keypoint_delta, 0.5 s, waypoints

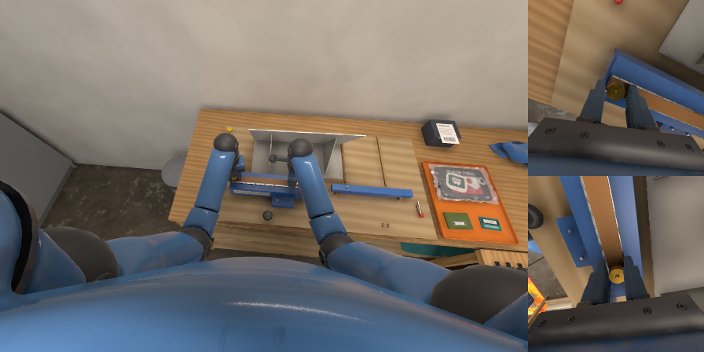R 115 805 396, 0 100 0, 12 0 99, 25. L -120 805 416, 0 100 0, 99 0 17, 32. Base. Camera 1711, 0 89 46, 100 0 0

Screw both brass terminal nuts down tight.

R503500508462501503539501495 L500500500 B500500500
